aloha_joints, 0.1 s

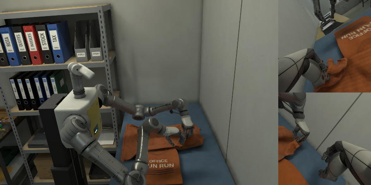R joints 46 25 -56 121 10 -88 61, 605 22 223, 24 8 -97, 92 30 26, 32, tips 15 27 134, 25 75 135, 6 75 135, -11 75 131. L joints 37 31 -13 88 66 -88 -41, 685 244 119, 0 0 -100, -35 94 0, 0, tips 16 -35 134, 24 -51 135, 5 -51 135, -11 -52 131. Torso joints 762. Base. Camera 544 -1156 1077, -11 91 -40, 99 9 -7
[0.641, 0.539, -0.221, 1.539, 1.154, -1.539, -0.718, 0.00, 0.016, -0.035, 0.134, 0.024, -0.051, 0.135, 0.005, -0.051, 0.135, -0.011, -0.052, 0.131, 0.807, 0.436, -0.985, 2.107, 0.174, -1.540, 1.061, 0.31, 0.015, 0.027, 0.134, 0.025, 0.075, 0.135, 0.006, 0.075, 0.135, -0.011, 0.075, 0.131, 0.762, 0.000, 0.000, 0.000]

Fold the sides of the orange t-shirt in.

[0.625, 0.579, -0.194, 1.537, 1.190, -1.555, -0.751, 0.00, 0.021, -0.075, 0.115, 0.019, -0.030, 0.123, 0.005, -0.039, 0.128, -0.011, -0.052, 0.131, 0.807, 0.436, -0.985, 2.107, 0.173, -1.541, 1.061, 0.31, 0.014, 0.026, 0.134, 0.025, 0.075, 0.135, 0.006, 0.075, 0.135, -0.011, 0.075, 0.131, 0.762, 0.000, 0.000, 0.000]
